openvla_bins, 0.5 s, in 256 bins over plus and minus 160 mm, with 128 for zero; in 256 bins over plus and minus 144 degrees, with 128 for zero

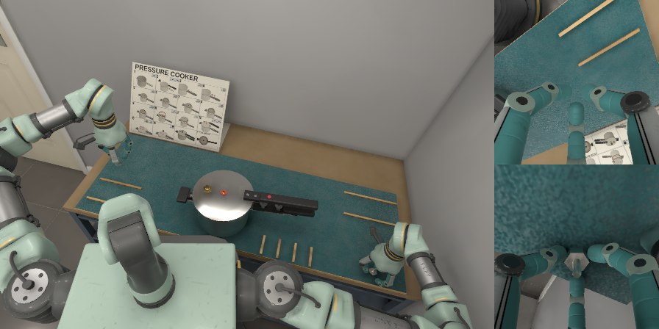R 413 350 986, -7 64 76, 97 22 -10, 32, tips 0 -21 147, 19 11 147, -24 14 148. L -408 -22 963, -7 64 76, -96 -25 12, 13, tips 0 15 147, 12 -7 146, -13 -8 147. Base. Camera 976, 7 -64 -76

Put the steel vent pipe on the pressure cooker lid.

128 128 128 128 128 128 12 128 131 126 123 126 126 132 126 125 128 128 128 128 128 128 24 128 128 128 128 128 128 128 128 128 128 128 128
